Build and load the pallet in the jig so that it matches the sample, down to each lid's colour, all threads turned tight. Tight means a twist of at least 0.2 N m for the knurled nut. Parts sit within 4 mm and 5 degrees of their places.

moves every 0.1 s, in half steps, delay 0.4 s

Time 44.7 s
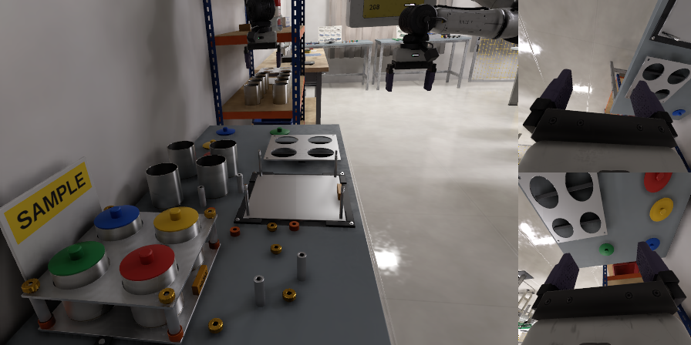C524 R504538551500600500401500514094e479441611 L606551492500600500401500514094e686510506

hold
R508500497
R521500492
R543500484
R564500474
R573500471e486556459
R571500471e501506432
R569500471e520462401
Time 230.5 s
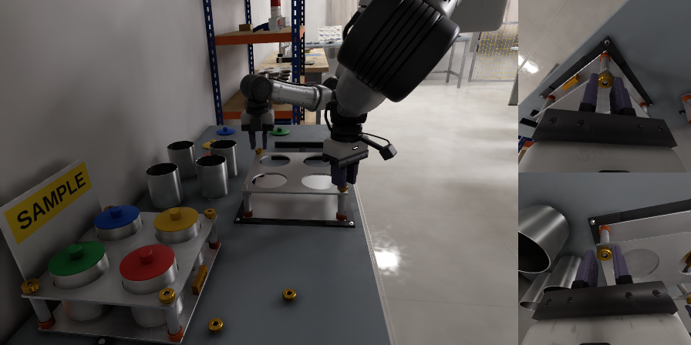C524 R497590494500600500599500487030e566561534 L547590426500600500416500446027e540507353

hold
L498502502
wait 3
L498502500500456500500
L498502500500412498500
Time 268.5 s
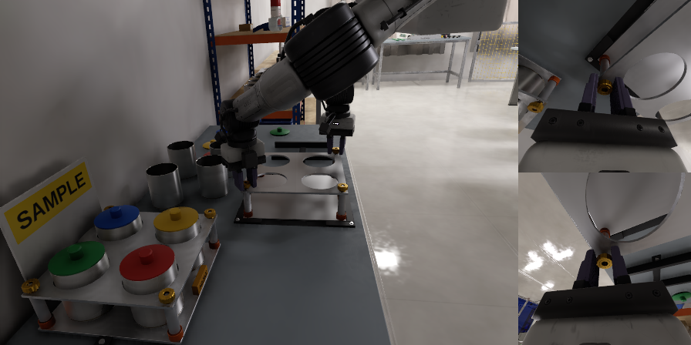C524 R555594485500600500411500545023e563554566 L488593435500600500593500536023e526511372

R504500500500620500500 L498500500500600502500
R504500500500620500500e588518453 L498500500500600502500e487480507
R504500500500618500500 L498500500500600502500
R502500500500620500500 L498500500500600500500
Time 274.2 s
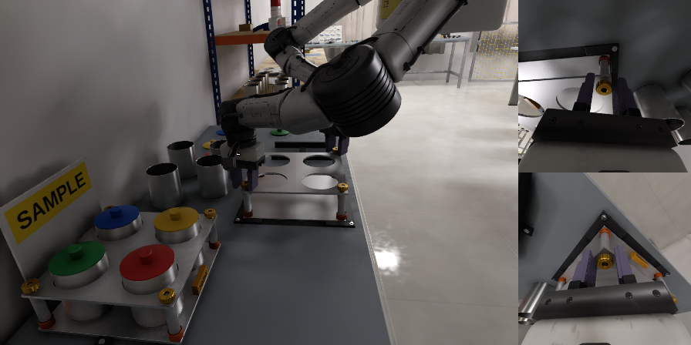C524 R555594485500600500575500434032e521522554 L488593435500600500405500532032e535525372

hold
hold
R500500498500504500500 L500500498500504500500
R500500498500538500495 L500500498500534500500e489488495
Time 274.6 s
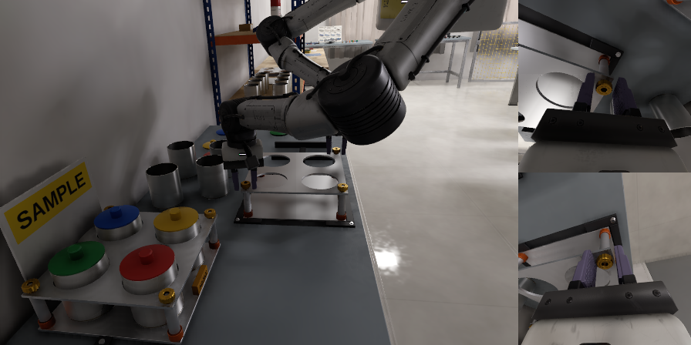C524 R555594485500600500597500475028e514513547 L488593435500600500400500493030e538528373

R500500498500584500500 L500500498500570500500
R500500498500612500500 L498500498500594500500
R500500498500618500500 L498500498500600500500
R498500498500620502500 L498500498500602500500e481472496
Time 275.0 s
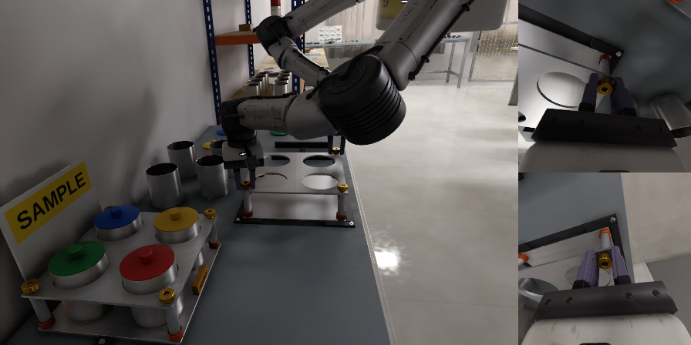C524 R555594485500600500594500466023e515515548 L488593435500600500400500501023e537527373

R498500498500620502500 L498500498500600500500
R498502500498618502500 L498500498500600502500
R498502500498618502500 L498500498500602502500
R498502500500618500500 L498500498500602500500e482474500
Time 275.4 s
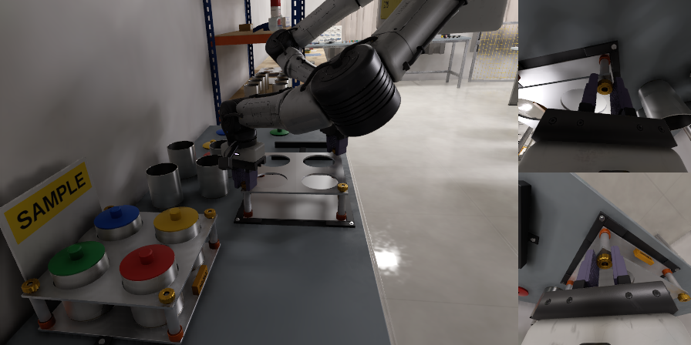C524 R555594485500600501539500408023e524527557 L488593435500600500424500565023e534523372

R498502502500618500500 L498500500498600500500
R498502502500618500500 L498500500498600500500
R500502502500620500500 L498500500500600500500
R500502502500620500500 L498500500500600500500e484476502
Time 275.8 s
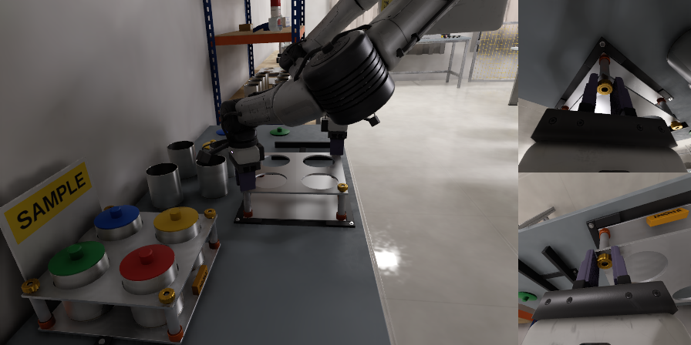C524 R555594485500600500457500410023e537538564 L488593435500600500486500599023e531518371

R500502502500618500500 L498500500500600500500
R502502504500618500500 L498500500500600500500
R502502504500618500500 L498500500500600500500
R502502504500618500500 L498500500500600500500e484478506
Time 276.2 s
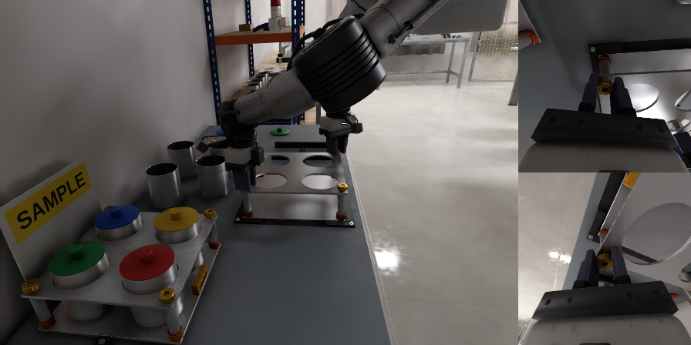C524 R555594484500600500407500463023e547545566 L488593435500600500546500589023e529515372

R504502502500618500500 L498500502500600500500
R504502502500618498500 L498500502500600502500
R504502502500618498500 L498500502500602502500
R506502501500618500500 L500500502500602500500e487478507
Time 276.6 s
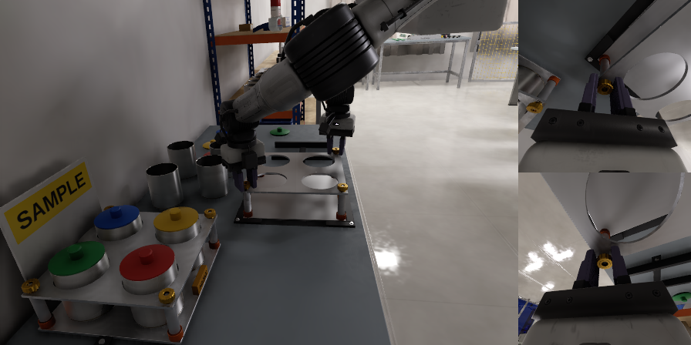C524 R555594484499600500411500546023e563554566 L488593435500600500593500536023e526511372

R506502499500618500500 L500500502500600500500
R506502499500618498500 L500500502500600500500
R506502499498618498500 L500500500500600500500
R506502497500618500500e586510439 L500500500500600500500e487480507
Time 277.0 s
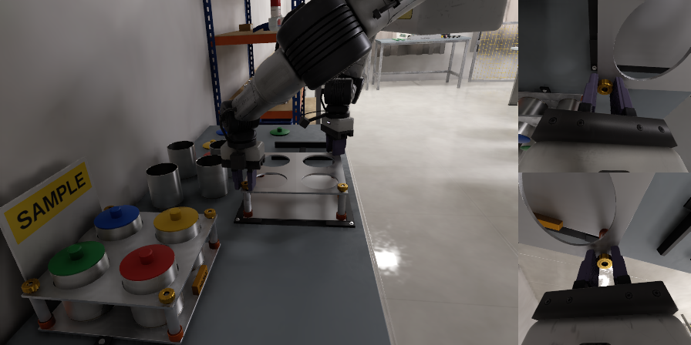C524 R554594485500600500476500597023e581561561 L488593435500600500594500465023e523507373

R504500498500618500500 L500500500500600500500
R504500498500618500500 L500500500500600500500
R504500498498618500500e582490417 L500500500500600500500
R504500496498618500500 L500500500500600500500
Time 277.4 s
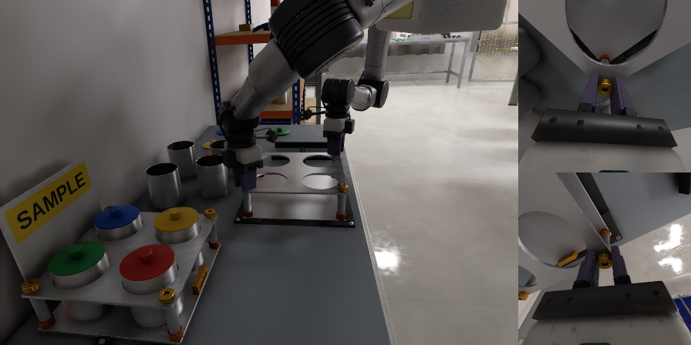C524 R555594485500600500557500582023e600564551 L488594435500600500548500412023e521503374

R502500496500618500500e569476409 L500500500500600500500e489480509
R502500496500618500500 L500500500500602500500
R502500496500616500500e543476429 L500500498500598500500
R502500498500580500500e520488464 L500500498500568500500
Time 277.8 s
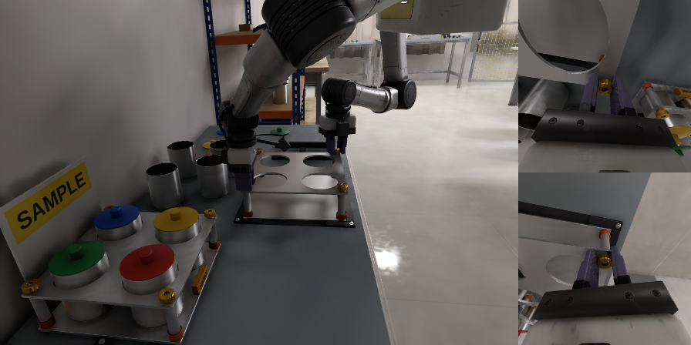C524 R555594485500600500600500501023e620563532 L488594435500600500470500405023e518499376

R500500498498534500500 L500500498500530500500
hold
R500500498500500500500
hold
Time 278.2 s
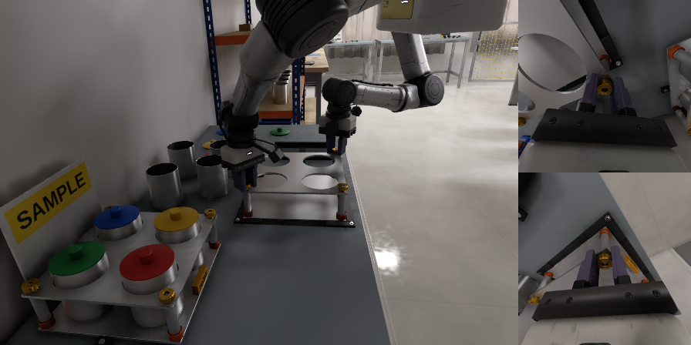C524 R555594485500600500574500432023e629559518 L488594435500600500419500442023e516496378

hold
R500500500500500500500
hold
hold
hold
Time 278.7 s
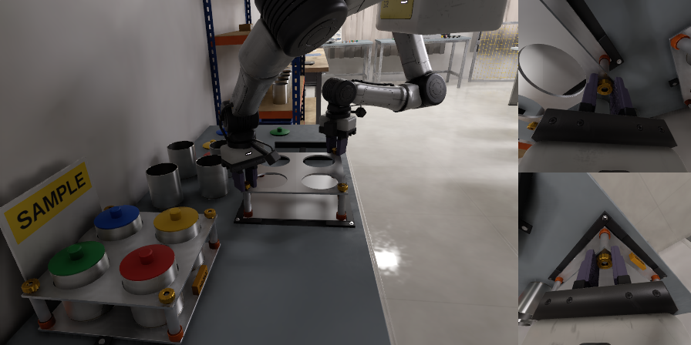C524 R555594485500600500571500430023e629558517 L488594435500600500417500445023e516496378

R500500500500498500510 L500500498500498500510
R500500500500498500509 L500500498500498500509
hold
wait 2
R498498496498468502500 L500500500500468500500
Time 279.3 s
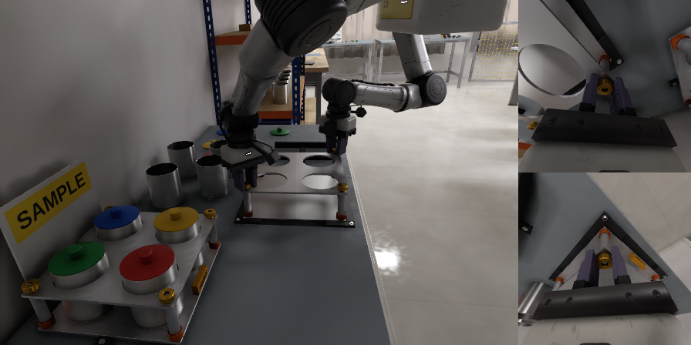C524 R555594485501600500571500429023e630558517 L488594435500600500417500445024e516496378

R500500496498420502500e462524566 L500500500500422500500
R498500498500386500500 L500502502500388500500
R498500502502378500500e427526598 L500502502500378500500
R500500500500376500500 L500500500500376500500
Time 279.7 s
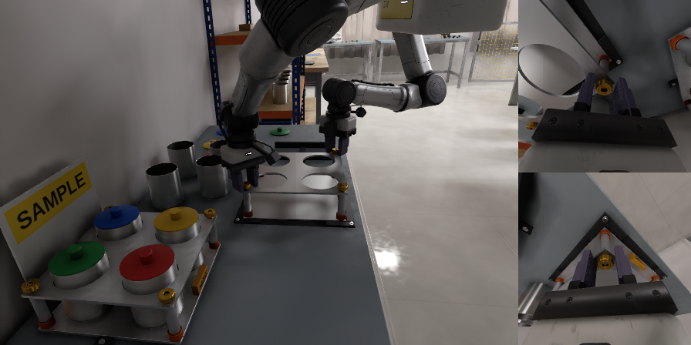C524 R555594485501600500571500430032e630558517 L488594435500600500417500444032e516496378

R500502500500376498500e416512589 L500500498500376500500e511516491
R500500500500374498500 L500500500500376500500
R498500500500374498500 L498498500500376500500
R500500500500376498500e406494568 L500500500500376500500
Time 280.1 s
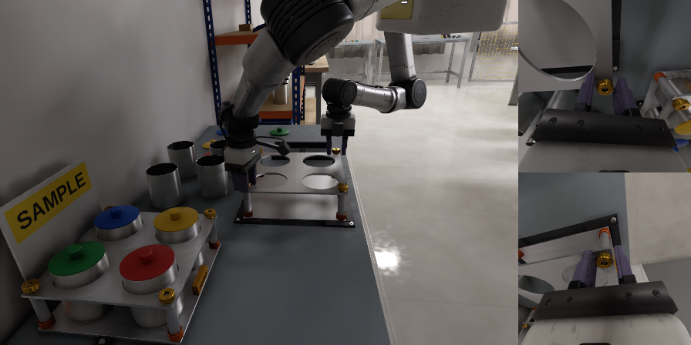C524 R555594485499600500600501491032e619563533 L488594435500600500471500404032e518499376

R502500500500376498500 L502502500500376500500
R500500500500376498500 L500500500500376500500e512520495
R500500500500376498500 L500500500500376500500
R498500500500376498500 L500500500500378500500
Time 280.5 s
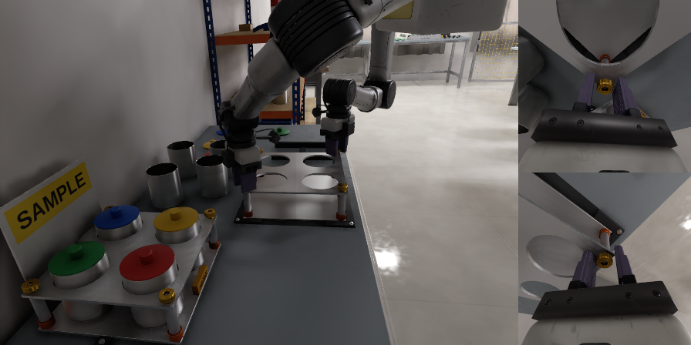C524 R555594485500600500562500579032e597564553 L488594435500600500565500424032e522505374

R500500500500376498500 L500500500500376500500
R500500500500376498500e408464525 L500500500500376500500e514520497
R500500500500378498500 L500500500500376500500
R498500500500378498500 L500500500500376500500
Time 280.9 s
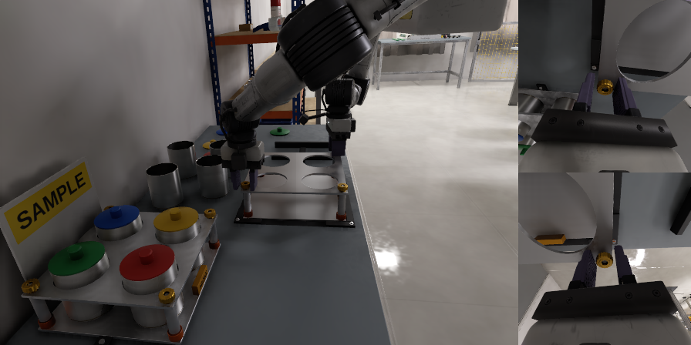C524 R555594485500600501478499598032e579560562 L488594435500600500600500502032e525510372

R500500500500378498500 L502502500500378500500
R500498498500376500500 L502502500500378500500e516522498
R500498498500376500500 L500500500500376500500
R498500498500376498500 L498498500500376500500
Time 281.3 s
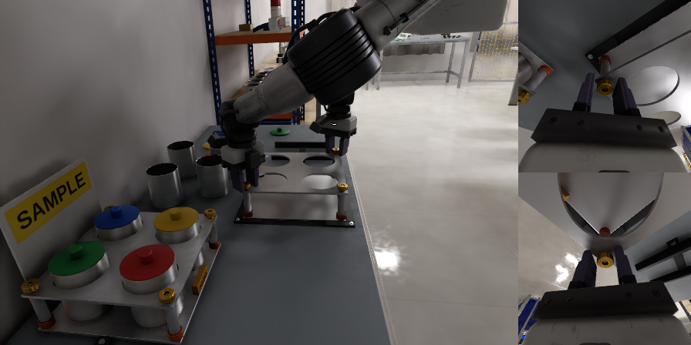C524 R555594485500600501410500545032e561553566 L488593435500600500561500579032e528515372

R500500500500378498500 L500502500500376500500e518526500
R500500500500378498500 L500502500500376500500
R500500500500378498500 L500500500500376502500
R500498500500376500500e431440473 L500500500500376500500e520526502
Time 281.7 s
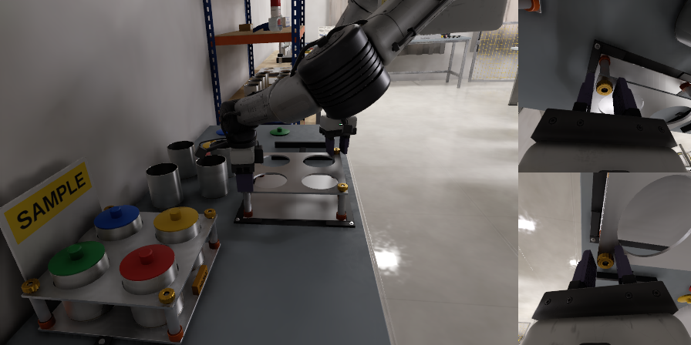C524 R555594485499600501405499469032e549546566 L488594435500600500489500599032e531518372

R500498500500376500468 L502500500500378500487
R498500500500406500500 L498500500500408500500
R500500500500456498500 L500500502500456500500
hold
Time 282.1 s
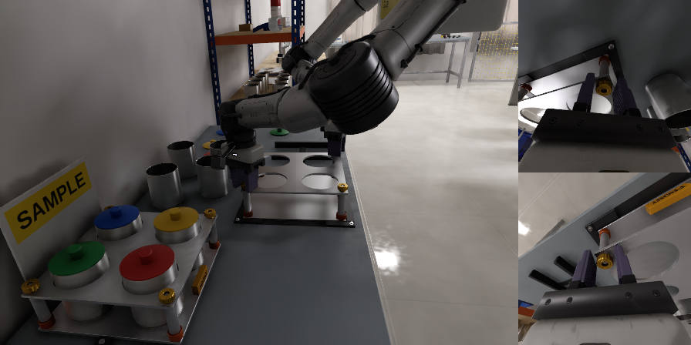C524 R555594485500600500474500403032e531533561 L488594435500600500410500545032e536526372

L502500500
hold
hold
R498500500500528500500 L500500498500528500500
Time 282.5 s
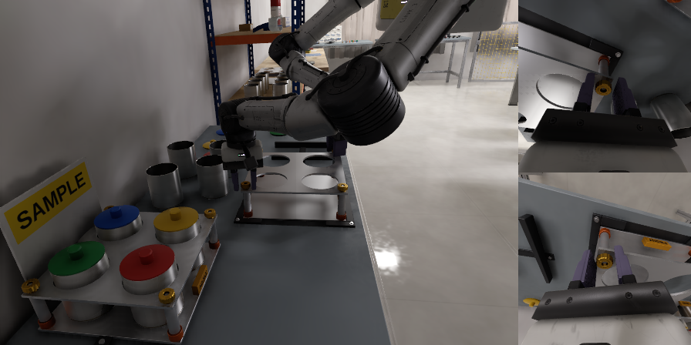C524 R555594485500600500527500404028e525527558 L488594435500600500400500494032e538529373

R498500500500572500500 L500500498500572502495e485480493
R500500500500602500500 L500500498500604502500
R500500500500612500500 L498500498500616500500
R500500500500614500500 L498500498500618500500
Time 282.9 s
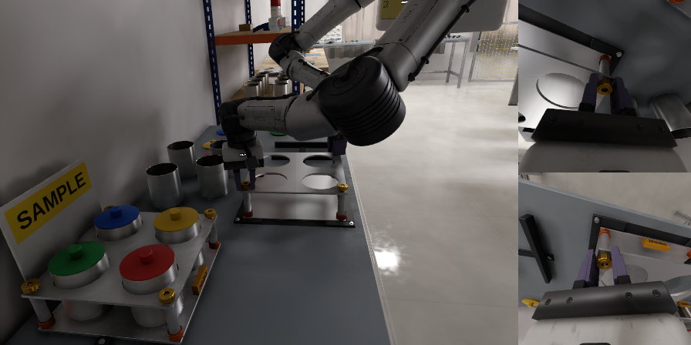C524 R555594485500600500527500404023e525527558 L488594435500600500400500494023e538529373

R500500500500614500500 L498500498500618500500e480470498
R500500500500612500500 L498500498498616500500
R500500502500612500500 L498500498498616500500
R500500502500612500500 L498500498500618500500e480472500
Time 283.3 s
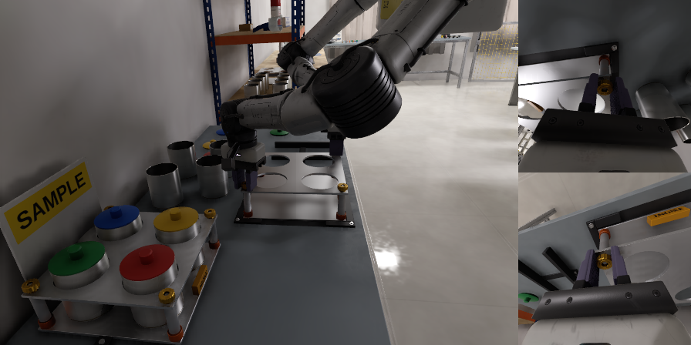C524 R555594485500600500465500406023e534535563 L488594435500600500416500554023e535524372

R502500502500612500500 L498500500500618500500
R502500502500612500500 L498500500500616500500
R502500502500612500500 L498500500500616502500
R502500502500612500500 L498500500500618502500e482472502
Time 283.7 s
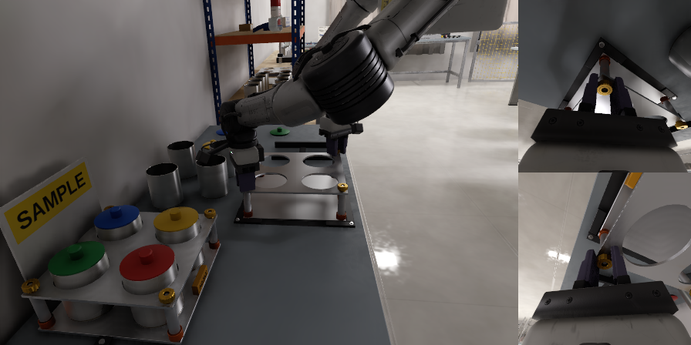C524 R555594485500600500405500470023e550547566 L488594435500600500493500600023e530518372

R504500502500612500500 L498500500500618500500
R504500502500614500500 L498500500500618500500
R504500502500614500500e576528476 L498500500500616500500
R504500500500612500500 L498500500500616502500
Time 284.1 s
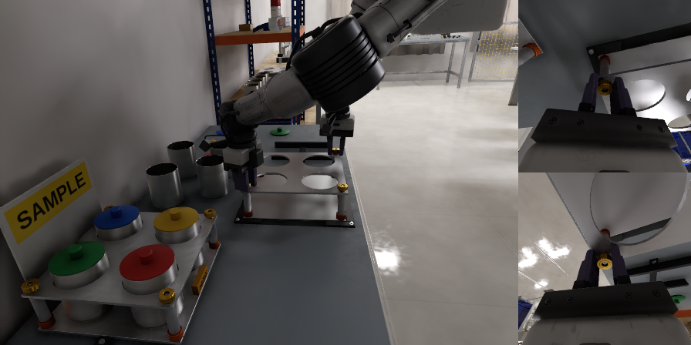C524 R555594485500600500408500539023e562553566 L488594435500600500561500579023e528514372

R504500500500610500500 L498500500500616502500e483474508
R506500499500612500500 L500500500500618502500
R506500499500612500500 L500500500500618500500
R506500497498612500500e585514447 L500500500500616500500
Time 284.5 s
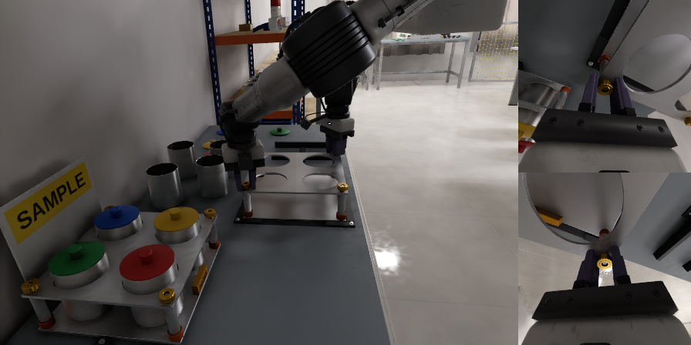C524 R555594485500600500465500594023e578560563 L488594435501600500600499509023e525509373

R504500498498612500500 L500500500500616500500
R504500498498602500500 L500500500500604502500e485478510
R504500498500584500500 L500500500500586502500
R504500498500572500500e550496455 L500500500500572500500
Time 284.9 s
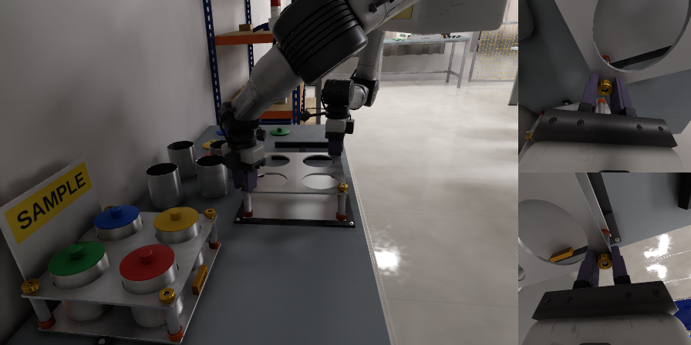C524 R555595485499600500543500590023e595564555 L488594435500600500573500432023e522505374

R504500498500568500500 L500500500500566500500
R502500498500568500500 L500500500500566500500
R502500498500568500500e543492449 L500500500500568500500
R502500498500566500500 L500500500500568500500
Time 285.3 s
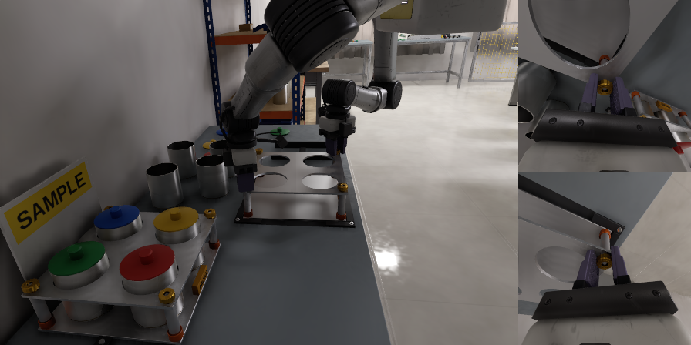C524 R555595485500600500592500540023e610565543 L488594435500600500509500400023e519501376

R502500498500566500500 L500500500500566500500
R502500498498568500500 L500500498500566500500
R502498498500568500500 L500500498500566500500e493486507
R502498498500550500500e531480447 L500500498500550500500
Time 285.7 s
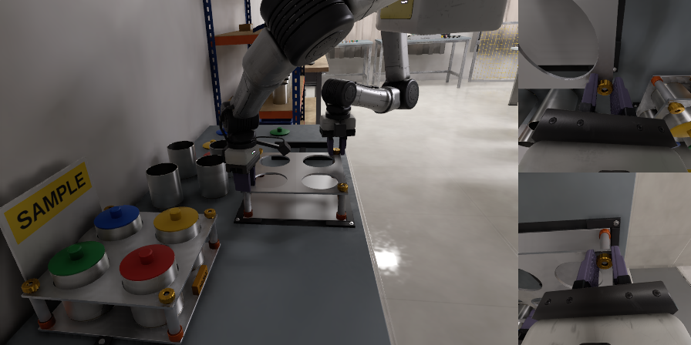C524 R555595485500600500600500492023e619564534 L488594435500600500461500408023e518499377

R500498496500524500500 L500500498500524500500
hold
R500498496
hold
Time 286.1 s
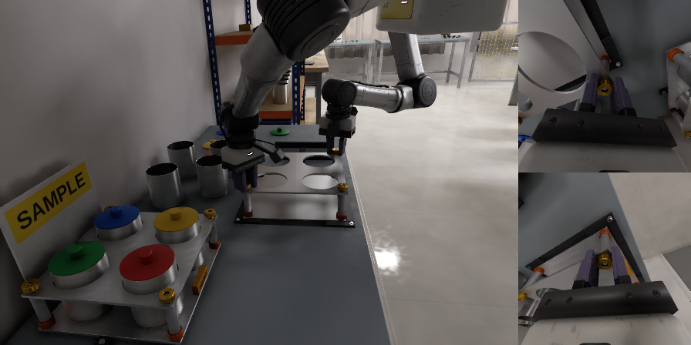C524 R555595485500600500585500447023e627560522 L488594435500600500423500436023e516497378

hold
L500500498500500500510
L500500498500500500509
hold
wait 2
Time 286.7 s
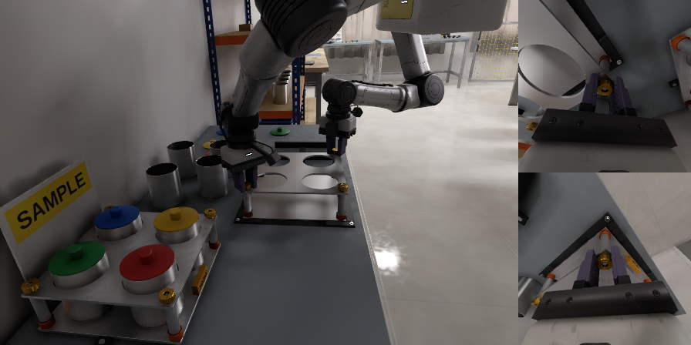C524 R555595485500600501579500439023e629559519 L488594435500600500417500444023e516496378

hold
L500500500500490500500
L500500500500450500500
L500500500500410500500
L500500500500390500500
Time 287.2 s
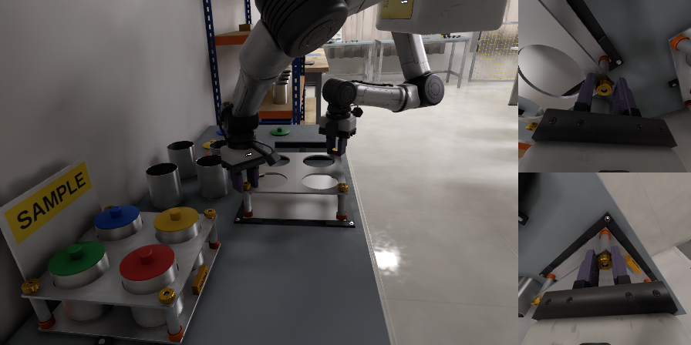C524 R555595485500600501579500439023e629559519 L488594435500600500417500444032e516496378

L500500498500386500500e509514491
L500500498500386500500
L500498498500386500500
L502500500500388500500
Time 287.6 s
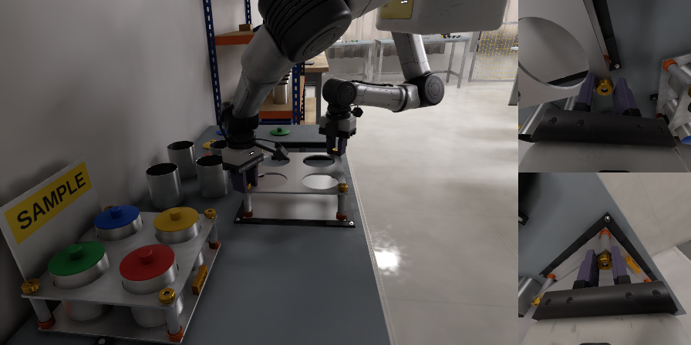C524 R555595485500600501579500439023e629559519 L488594435500600500448500415032e517498377

L502500500498388500500
L500500500500386500500e510518495
L498500498500386500500
L500502498500386500500
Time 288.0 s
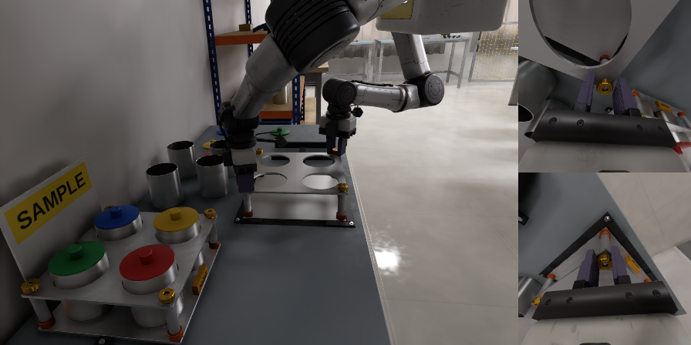C524 R555595485500600501579500439023e629559519 L488594435500600500526500404032e520501375

L500500498500386500500
L500500498500386500500e512516495
L500500500500386500500
L500500500500388500500
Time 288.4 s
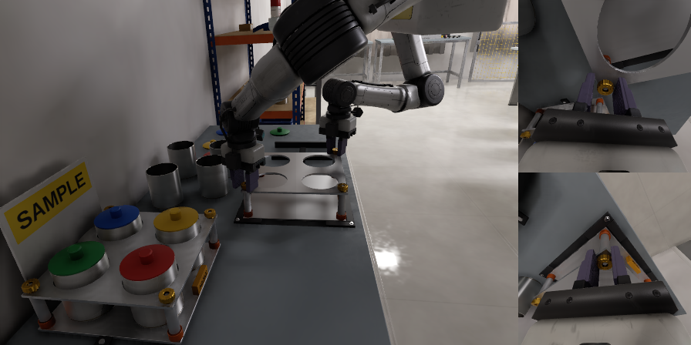C524 R555595485500600501579500439023e629559519 L488594435500600500588500453032e522505374

L500500500500388500500
L500500498500386500500e514520497
L500500498500396500468
L500500498500436500500
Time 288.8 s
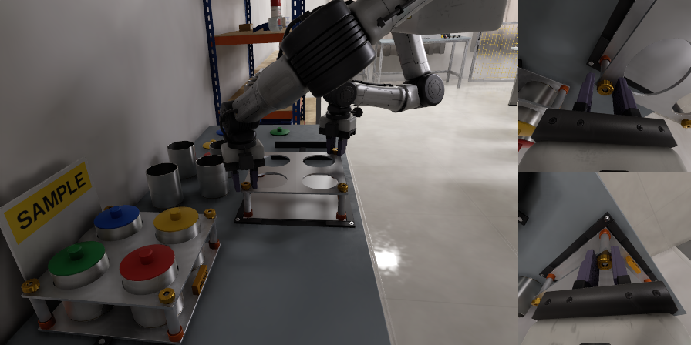C524 R555595485500600501579500439023e629559519 L488594435500600500591500541032e526511372

L502500500500476500500
hold
hold
hold
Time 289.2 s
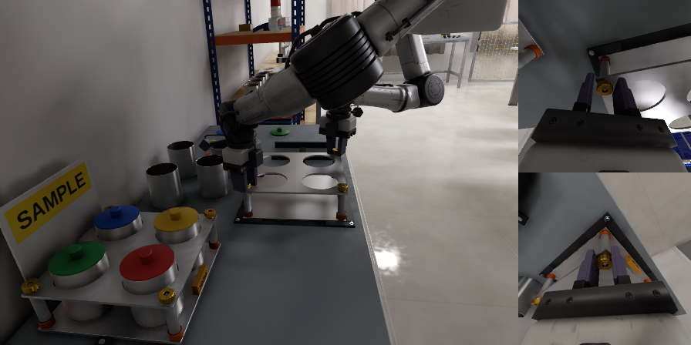C524 R555595485500600501579500439023e629559519 L488594435500600500547500588032e528514372

L500500500500512500500
L500500500500554500500
L500500500500594500500
L500500498500616500500e482474504
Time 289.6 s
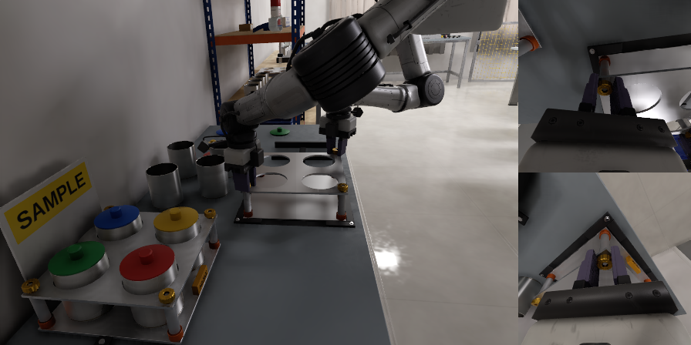C524 R555595485500600501579500439023e629559519 L488594435500600500544500590023e528515372

L500500498500620500500
L500500498500620500500
L500500498500620500500
L500500498500620500500e483474508
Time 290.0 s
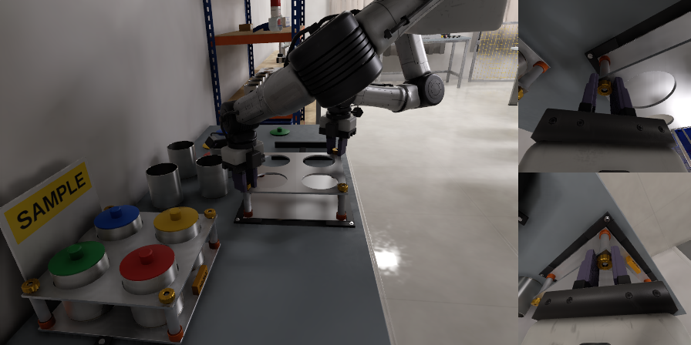C524 R555595485500600501579500439023e629559519 L488594435500600500585500553023e526512372

L498500498500620500500
L498500498500620500500
L498500498500616500500
L498500498500598500500e487480507
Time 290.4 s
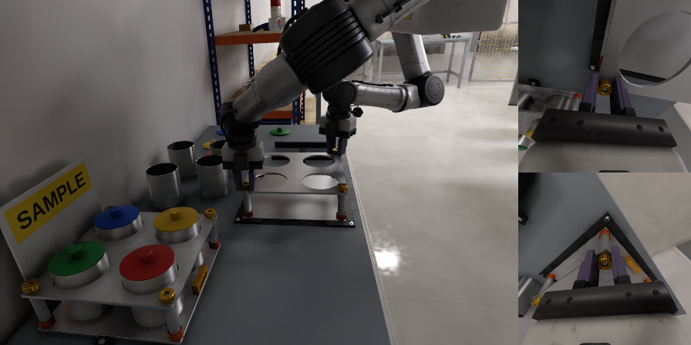C524 R555595485500600501579500439023e629559519 L488594435500600500598500480023e524509373

L498500498500578502500
L498500500500570502500
L500500500500568500500
L500500500500568500500
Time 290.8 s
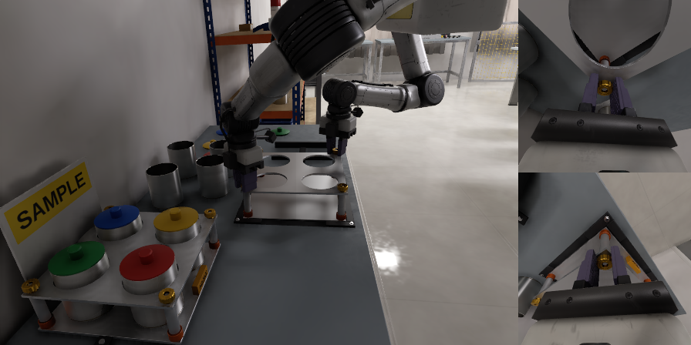C524 R555595485500600501579500439023e629559518 L488594435501600500546500411023e520503375

L500500500500568500500
L500500500500568500500e491486509
L500500500500568500500
L500498500500568500500
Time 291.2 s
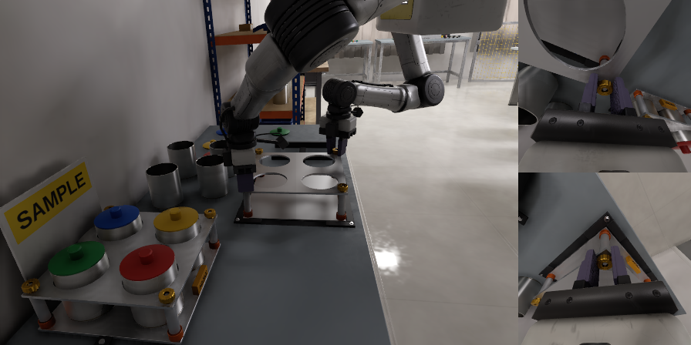C524 R555595485500600501579500439023e629559518 L488594435500600500504500400023e519501375

L500498500500562500500
L500498500500538500500
hold
hold
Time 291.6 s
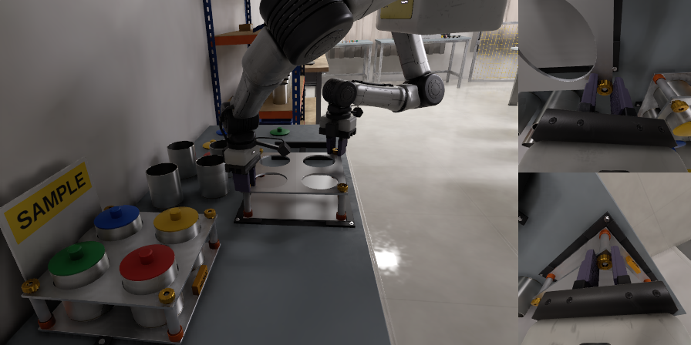C524 R555595485500600501579500439023e629559518 L488594435500600500457500410024e518499377

R498498498498500500510 L500500500500500500510
R498498498500500500506 L500500500500500500506
hold
hold
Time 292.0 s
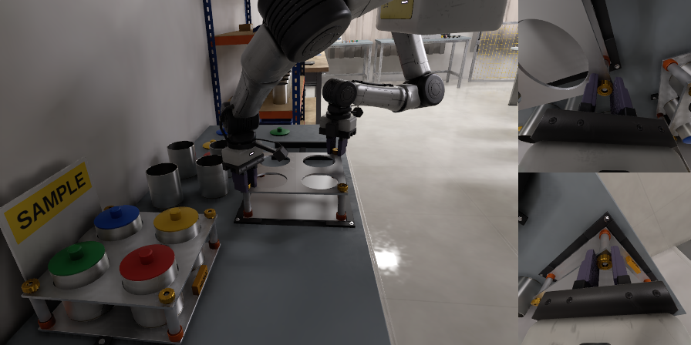C524 R555595485500600500579500439023e629559518 L488594435500600500438500421023e517498377

hold
R500500500
hold
R500496500500470500500 L500494500500470500500
R500488500498422500500e462522564 L500488498500422500500e505502489
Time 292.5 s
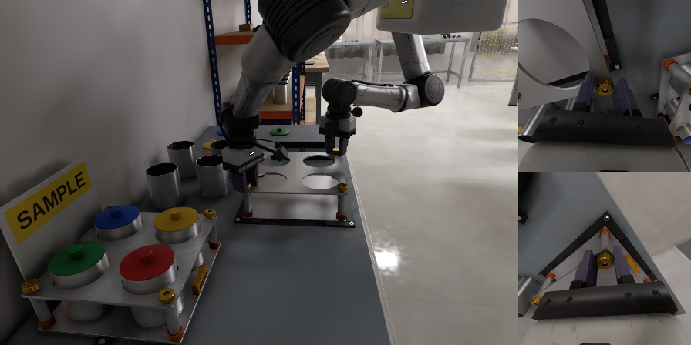C524 R555594485500600500579500439029e629559518 L488594435500600500438500421029e517498377

R500484502500388500500e439530593 L498482500500388500500e509504485
R498482504500376500483e425526596 L498482502500378500483e511508485
R500488502500404498500e439516568 L500486500500406500500e509508489
R500494500500454498500 L502494498500454500500
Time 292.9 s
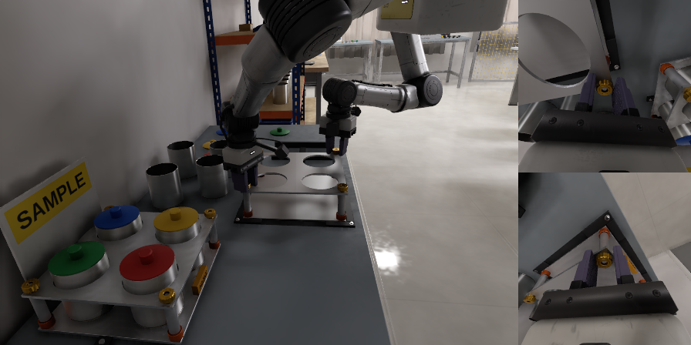C524 R555594485500600500587500451029e628559520 L488593435500600500450500413029e517498377

hold
hold
hold
hold
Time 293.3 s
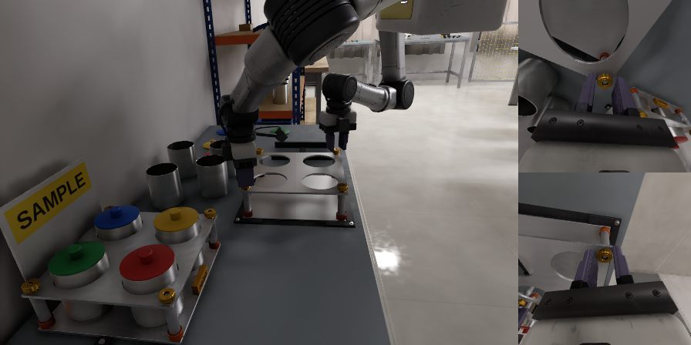C524 R555591485500600500597500522018e614565538 L488590435500600500522500402021e519499374

R500502500 L500502500
R500504500 L500506500
R500508500 L500508500
R500510500 L500510500
